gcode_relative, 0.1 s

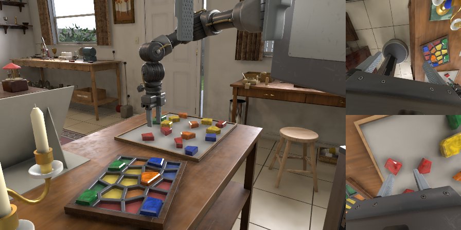R 408 -548 80, 0 1 -100, -66 -75 0, 53. L 401 148 419, 0 0 -100, 49 -87 0, 110. Base. Camera 506 419 406, -17 -94 -29, -98 18 0

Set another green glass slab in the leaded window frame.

T1 G91 G1 X-3.7 Y-25.7 Z0.1 A-0.4 B-0.1 C-5.5 S52.7
